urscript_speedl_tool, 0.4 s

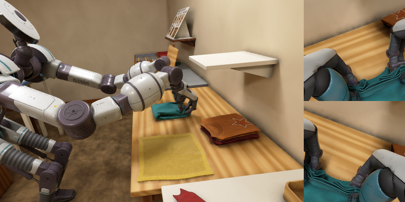R 144 453 891, -19 95 24, 98 18 7, 0, tips 21 48 153, 30 69 154, 6 68 154. L 135 452 1013, -14 95 -28, -98 -16 -8, 0, tips 20 -49 153, 30 -69 154, 6 -68 153. Base. Camera 493, -3 40 92, 100 7 0

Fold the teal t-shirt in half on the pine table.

speedl(in_tool([0.000, 0.013, -0.003, -0.12, 0.01, -0.03]), a=5) # right
rq_move(223) # right
set_thumb([-0.002, -0.015, 0.002]) # right
set_index([0.000, 0.017, 0.001]) # right
set_middle([-0.001, 0.013, 0.001]) # right
speedl(in_tool([0.000, -0.012, -0.001, 0.11, 0.00, 0.03]), a=5) # left
rq_move(222) # left
set_thumb([-0.002, 0.028, 0.005]) # left
set_index([0.001, -0.020, 0.004]) # left
set_middle([0.000, -0.014, 0.004]) # left
set_base([0.000, 0.000, 0.000])
